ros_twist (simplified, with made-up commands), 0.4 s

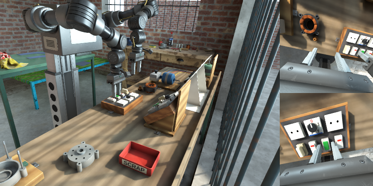R 458 -104 69, 1 0 -100, 0 -100 0, 32. L 465 100 157, 0 0 -100, 0 -100 0, 60. Base. Camera 978 -828 457, -42 82 -39, 88 48 6

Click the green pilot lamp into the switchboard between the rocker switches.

right_twist: {linear: {x: 0.002, y: -0.092, z: 0.139}, angular: {x: 0.00, y: 0.00, z: 0.00}}
right_gripper: {position: 0.032}
left_twist: {linear: {x: 0.000, y: 0.000, z: 0.000}, angular: {x: 0.00, y: 0.00, z: 0.00}}
left_gripper: {position: 0.060}
cmd_vel: {linear: {x: 0.000, y: 0.000}, angular: {z: 0.000}}
